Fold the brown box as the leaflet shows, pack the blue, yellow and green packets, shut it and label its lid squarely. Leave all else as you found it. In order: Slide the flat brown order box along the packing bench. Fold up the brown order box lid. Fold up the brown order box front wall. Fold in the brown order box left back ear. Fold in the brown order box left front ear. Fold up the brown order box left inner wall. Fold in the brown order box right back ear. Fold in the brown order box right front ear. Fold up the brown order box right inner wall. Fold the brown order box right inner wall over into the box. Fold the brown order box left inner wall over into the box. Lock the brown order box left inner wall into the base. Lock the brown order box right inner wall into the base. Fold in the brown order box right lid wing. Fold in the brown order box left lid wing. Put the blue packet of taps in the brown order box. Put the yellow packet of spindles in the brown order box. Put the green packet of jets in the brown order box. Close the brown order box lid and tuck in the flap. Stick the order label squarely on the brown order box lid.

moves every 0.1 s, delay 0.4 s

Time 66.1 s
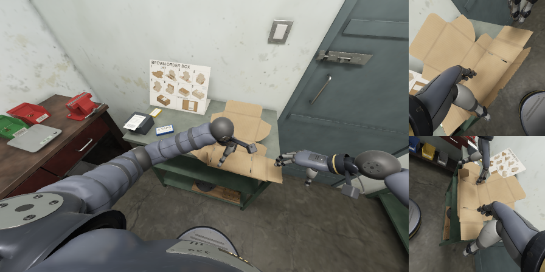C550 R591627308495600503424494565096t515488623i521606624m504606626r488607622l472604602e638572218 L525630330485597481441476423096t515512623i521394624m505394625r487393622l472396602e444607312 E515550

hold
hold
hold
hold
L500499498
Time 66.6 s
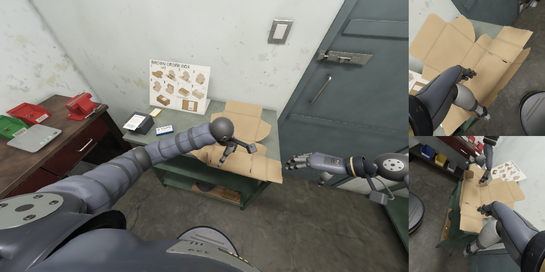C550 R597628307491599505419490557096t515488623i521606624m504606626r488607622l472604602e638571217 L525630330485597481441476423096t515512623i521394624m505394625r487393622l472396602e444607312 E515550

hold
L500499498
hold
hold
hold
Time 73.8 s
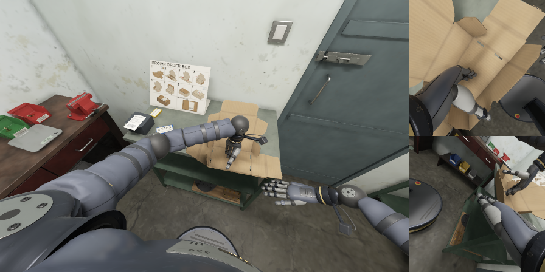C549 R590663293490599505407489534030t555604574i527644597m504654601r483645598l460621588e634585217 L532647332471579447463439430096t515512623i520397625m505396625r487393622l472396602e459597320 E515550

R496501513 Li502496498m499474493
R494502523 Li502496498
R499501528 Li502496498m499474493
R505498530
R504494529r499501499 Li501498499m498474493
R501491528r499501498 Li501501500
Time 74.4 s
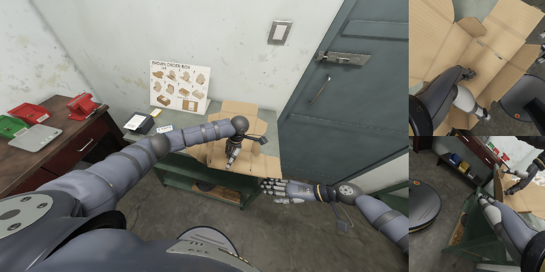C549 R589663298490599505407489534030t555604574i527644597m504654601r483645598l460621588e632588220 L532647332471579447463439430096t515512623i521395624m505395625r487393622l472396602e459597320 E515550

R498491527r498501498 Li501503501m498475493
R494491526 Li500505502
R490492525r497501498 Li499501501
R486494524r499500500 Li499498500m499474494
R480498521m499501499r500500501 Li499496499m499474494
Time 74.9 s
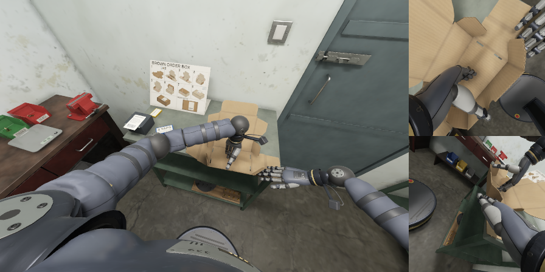C549 R589659311490599505407489534030t555604574i527644597m504654601r484644598l460621588e629593230 L532647332471579447463439430096t515512623i522396624m504395625r487393622l472396602e459597320 E515550

R476502518r501500501e493505518
R474505514e493506515 Lm499475494
R477506510i500497503 Li500496499
R486505505
R496503503i500498501
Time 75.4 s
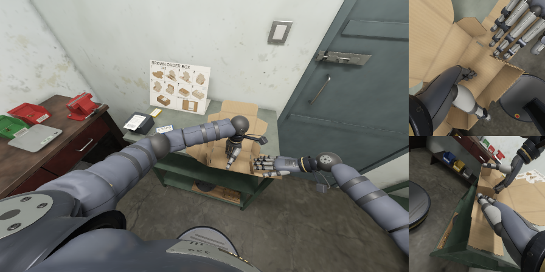C549 R580657322490599505407489534030t555604574i527644597m504653602r482646597l460621587e626596240 L532647332471579447462439430096t515512623i521397625m504396625r487393622l472396602e459597320 E515550

Ri501501498 Li500495498
Ri501503496 Lm500476494
hold
hold
hold
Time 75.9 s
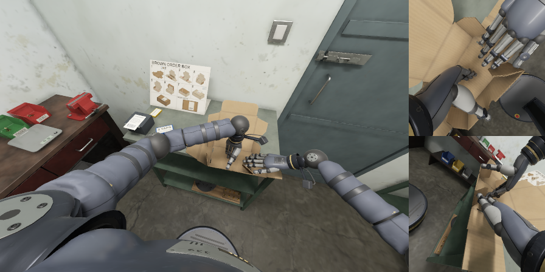C549 R574658324490599505407489534029t555604574i526641599m504654602r482645598l460621587e624598243 L532647332471579447462439430096t515512623i521396625m504395624r487393622l472396602e459597320 E515550

R501502501 Li500497498
Li500497499m500476495
Li499500500
Li499502501m500477495
Li499503501
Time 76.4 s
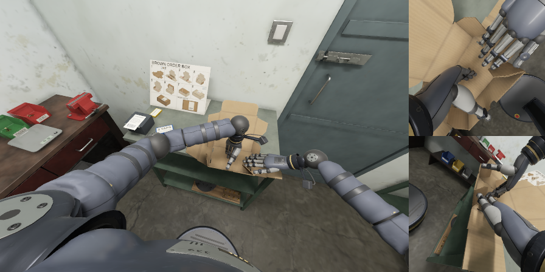C549 R574658324490599505407489534030t555604574i526644596m504654602r482645598l460622587e624598243 L532646331471579447462439430096t515512623i521396624m504395624r487393622l472396602e459597320 E515550

Ri501500501
Li500501500
Li501497499
Ri501501499 Li501496499
Ri501500500l500502497
Li500499500
Ri501499501 Li500497499m499476494
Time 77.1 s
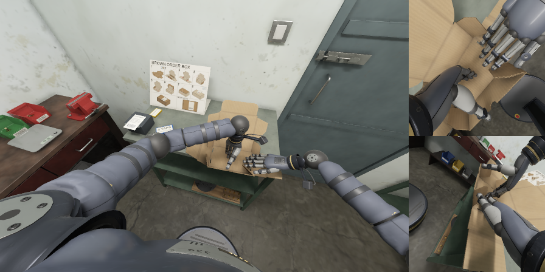C550 R574658324490599505407489534030t555604574i527644596m504654602r482645598l460622587e624598243 L532647332471579447463439430096t515512623i520399625m504396625r487393622l472396602e459597320 E515550

Ri501500500l499502498 Li500496498
Ri500499500 Li500495498
Ri500500499 Li500496499
Rl500501498 Li500496498
Ri500499500
Ri500498501l500499500 Li501495498
Rl500499501 Lm499476495
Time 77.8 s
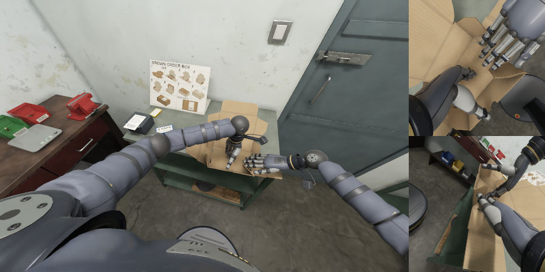C549 R574658324490599505407489534030t555604574i527644597m504654602r482645598l460623585e624598243 L532647332471579447463439430096t515512623i521396624m504396625r487393622l472396602e459597320 E515550

hold
Li501494497m499476495
Ri501500501
hold
hold
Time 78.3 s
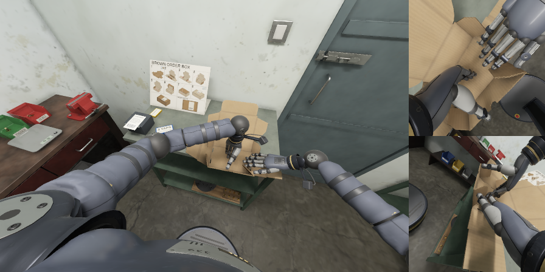C549 R574658324490599505407489534029t555604574i526642597m504654602r482645598l460623585e624598243 L532647332471579447462439430096t515512623i521396625m504396625r487393622l472396602e459597320 E515550

Ri501499502
Li500494497
Ri501500501
Ri501501499 Li500493497
hold
Ri500501499
Ri500501498 Li501493497
R502502502
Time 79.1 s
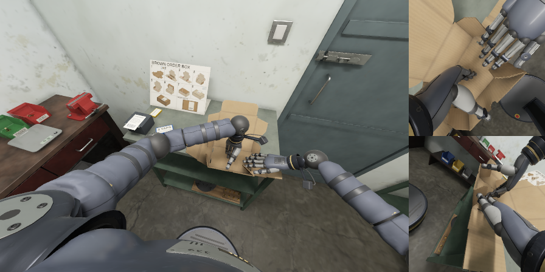C549 R574658324490599505407489534029t555604574i527642598m504654602r482645598l460623585e624598243 L532647332471579447462439430096t515512623i521395624m504396625r487393622l472396602e459597320 E515550

R517503500i500501498 Li501493497
R537505498i501501500
R545505497499503500500i501501500
R541504496499507499500i500499501 Li500493497
R532501497498512498500
R526499497498516498500
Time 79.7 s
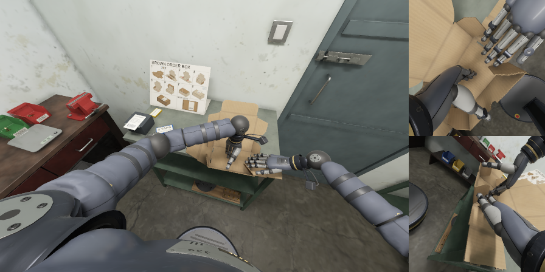C550 R581659323490599505407489534030t555604574i527644596m504654602r482645598l460623585e625597241 L533646332471579447462439430096t515512623i521394624m504396625r487393622l472396602e460597320 E515550

R522498498498517498500
R519501498498516498500
R516508501498511498500 L496510498
R513516502499505499500 L496505498
R509519500499502500500 L496501499i500498499
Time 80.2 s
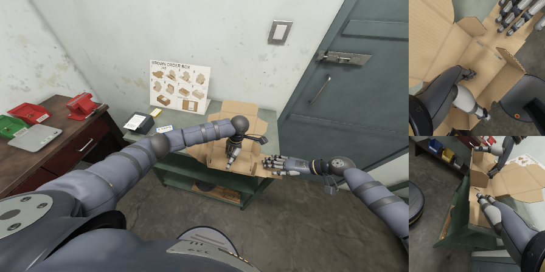C549 R598658320494600504417493555030t555604574i527643597m504654602r482645598l460623585e629592233 L533646332471579447462439430096t515512623i521394624m504395625r487393622l472396602e459597320 E515550

R506518498e498502500 L497498500i500502501
R503513494500501499500 L498499501i500503501
R499509489499503499500m499497504 L499501502m499486495
R496507485498505499500r500498502 Lm499492496
R495506482497505498500m501495506r501497503 Lm499494497
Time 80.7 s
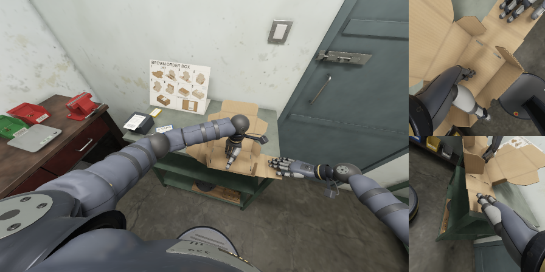C550 R604664319495600504423494564032t555604574i527644596m505657597r482646596l460623585e629593230 L531645330470578445463437431096t515512623i521392623m504387625r487393622l472396602e459596320 E515550

R494506482497504498500i501498503m501494508 Lm498495497
R494506483497504499500m502493508r501496504 Lm498497499
R496506488i501497504m502493509 Lm499500500
Rm503492510 Lm499502501
Rm503491510r502497504 Lm499504501
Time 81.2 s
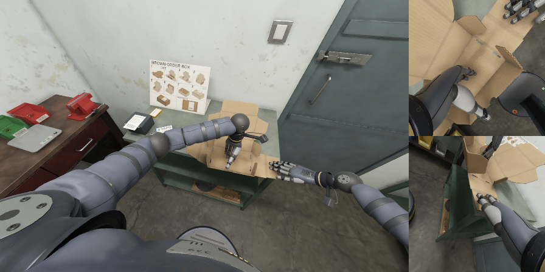C550 R602665313495600505429493570033t555604574i526645594m502658596r481647595l460623585e631589223 L531644330469577444464436432096t515512623i521394624m504383623r487393622l472396602e459596320 E515550

Ri501497504m503489512r502498503 Lm499505501
Rm503488513r501497504 Lm499506501
Ri501496504m503489512r501496504 Lm500505501
Rm503489512r501496504 Lm501505501
Ri501495505m503488512r501497504 Lm501503501
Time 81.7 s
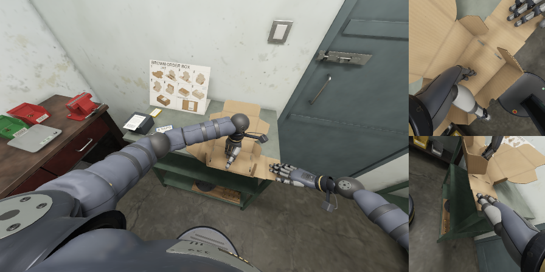C550 R601665311494600506431492572032t555604574i527645596m503657598r482646596l460623585e632588221 L531645330469577444464436432096t515512623i521394624m503387624r487393622l472396602e459596319 E515550

Ri501498502m503488513
Rm503487513r501497504
R501508494r501497503
Ri500498502m503487513r501498502
Rm503487513
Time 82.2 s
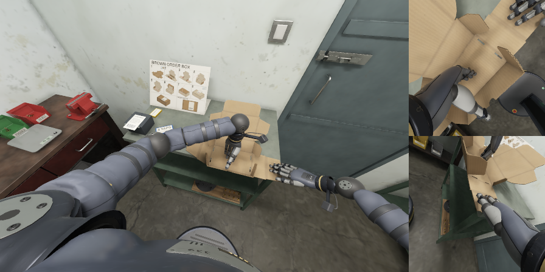C550 R601664311494600506432491572030t555604574i527643598m504655600r483645598l460623585e632588221 L531645330469576443464436433096t515512623i521394624m504393625r487393622l472396602e460596319 E515550

Ri500499501m503486514
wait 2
Ri499499501m503485514
Rm503485515r500499501
Ri499500501
R501508495496499497500m503484515
hold
Ri500500499m503483516
Ri500499500
Ri500500499
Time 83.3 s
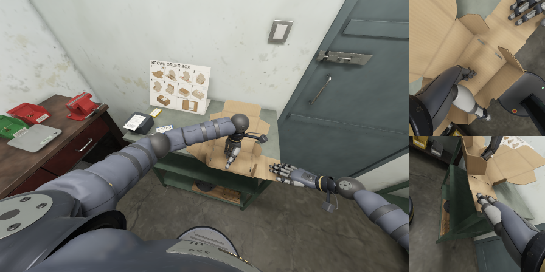C550 R601664311494600507432491572031t555604574i527643597m504655600r483644598l460623585e632588220 L531645330469577443464436433096t515512623i521394624m504393625r487393622l472396602e459596319 E515550

hold
Rm503483516r499500500
Ri500501498r500501500
Ri500501497
Ri500501497
Ri500501496m503482516r500500499
Ri500502495
Ri500502495r500500499
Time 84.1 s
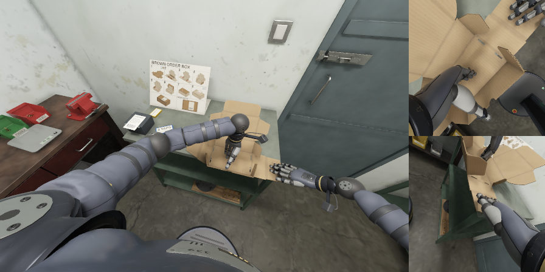C550 R601664311494600507432491572030t555604574i526642599m504654601r482645598l460623585e632588220 L531645330469577443464436433096t515512623i521394624m504393625r487393622l472396602e460596319 E515550

Ri500501499
Ri500498503
Ri500498504m503481517
Ri500499502
hold
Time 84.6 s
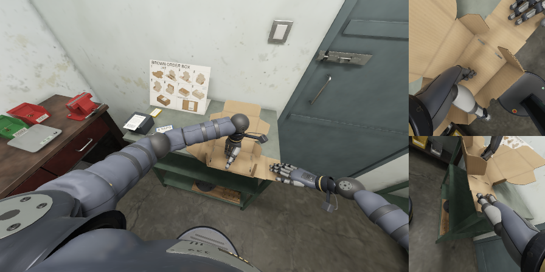C550 R601664311494600507432491572031t555604574i527645594m504654601r482645597l460623585e632588220 L531645330469577443464436433096t515512623i521394624m504393625r487393622l472396602e460596319 E515550

hold
hold
Rm503480517
hold
hold
Rm503480517
hold
Rm503480518
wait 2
Re498505502
Re494512499
Re490518496
Re488521496
Re487522496
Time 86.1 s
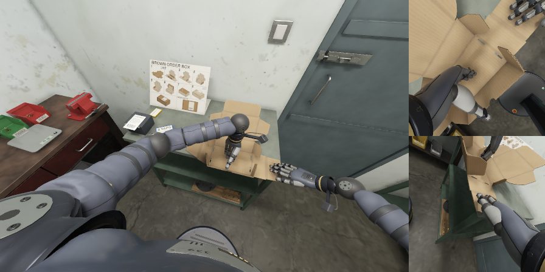C550 R601664311494600507432491572030t555604574i526643597m504654601r482645597l460623585e632588220 L531645330469577443464436433096t515512623i521394624m504393625r487393622l472396602e460596319 E515550

Re485524497
Rm503479518e483525497
Re481525499
Re479525500
Re478525502
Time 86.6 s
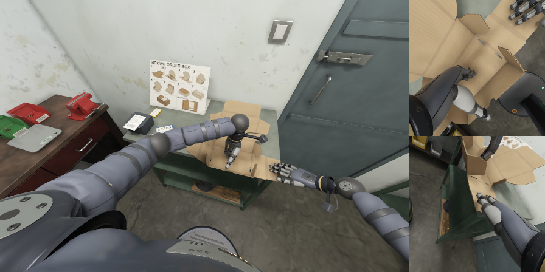C550 R601664311494600507432490572030t555604574i526643597m505654602r482645597l460623585e626599216 L531645330469576443464436433096t515512623i521394624m504393625r487393622l472396602e460596319 E515550

hold
Re494507503
L501500500
hold
hold
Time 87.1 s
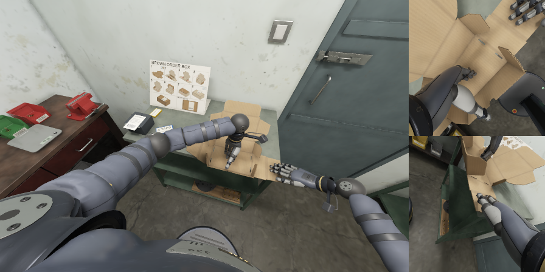C550 R601664311494600508432490572030t555604574i526643597m505654602r482645597l460623585e616611214 L531645330469577443464436433096t515512623i521394624m504393625r487393622l472396602e460596319 E515550

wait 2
Rm502479518
R499506497 L501501500
R496496500 L500504501500499500500
R494490496496500498500 L500507501
R492496478499504500500m502482514 L499508501500499500500
R492504459502508502500m502488508 L499510499
